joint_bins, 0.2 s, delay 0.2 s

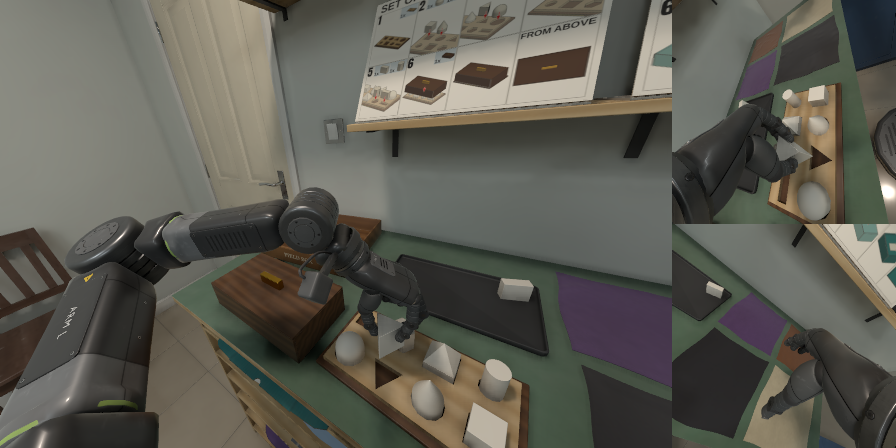R joints 140 65 -82 105 -86 100 -140, 441 -319 284, 0 0 -100, 100 0 0, 96, tips 15 -12 123, 21 106 124, 4 106 125, -13 107 122, -28 104 102. L joints 129 62 -98 125 108 -60 3, 402 145 117, 2 1 -100, -49 87 0, 27, tips 15 -20 124, 25 -57 126, 6 -68 125, -10 -43 56, -22 -42 51. Torso joints 177. Base. Head 34 17. Camera 161 52 430, 72 54 -43, 56 -82 -10

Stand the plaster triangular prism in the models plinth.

128 128 128 128 128 128 128 255 128 128 128 128 128 128 128 128 128 128 128 128 128 128 128 122 130 125 133 119 133 130 34 128 128 128 128 128 128 128 128 128 128 128 128 128 128 128 128 128 128 128 128 128
